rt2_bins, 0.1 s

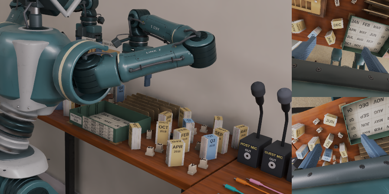R 321 -156 1033, 0 0 -100, 6 100 0, 94. L 383 175 1057, 0 0 -100, 0 -100 0, 110. Base. Camera -620 -1021 1377, 72 63 -30, 67 -74 5

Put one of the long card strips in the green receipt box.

0 141 137 119 128 128 104 119 128 146 120 128 128 128 0 128 128 128
